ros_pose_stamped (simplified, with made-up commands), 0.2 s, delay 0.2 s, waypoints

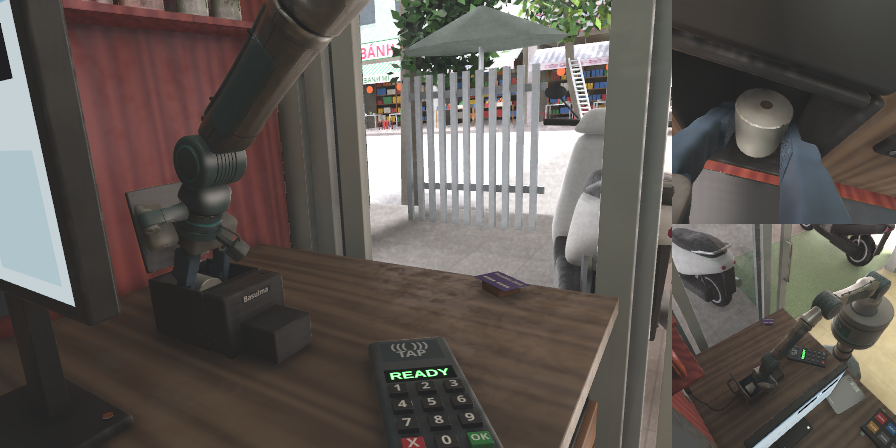R 847 139 815, 43 8 -90, -19 98 -1, 54. Camera 124 445 1098, 73 -65 -24, -68 -73 -7
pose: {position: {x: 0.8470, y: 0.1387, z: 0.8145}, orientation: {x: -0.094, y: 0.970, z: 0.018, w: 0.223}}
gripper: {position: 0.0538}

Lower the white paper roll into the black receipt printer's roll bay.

pose: {position: {x: 0.8379, y: 0.1370, z: 0.8206}, orientation: {x: -0.099, y: 0.970, z: 0.020, w: 0.223}}
gripper: {position: 0.0442}
